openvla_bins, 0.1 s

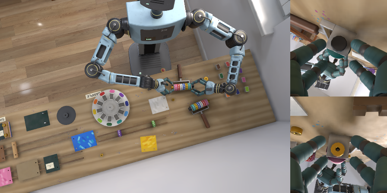R 163 -62 1139, 73 9 68, -11 -96 25, 35, tips 19 -26 131, 19 25 131, -19 25 131, -19 -25 131. L 326 -66 1132, -83 -11 55, 7 95 30, 34, tips 19 25 131, 19 -25 131, -19 -25 131, -19 25 131. Base. Camera 1164, 0 -12 -99

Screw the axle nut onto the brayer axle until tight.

128 127 127 116 136 127 78 128 128 128 128 128 128 128 128 128 128 128 128 127 129 128 144 127 128 78 128 128 128 128 128 128 128 128 128 128 128 128 128 128 128
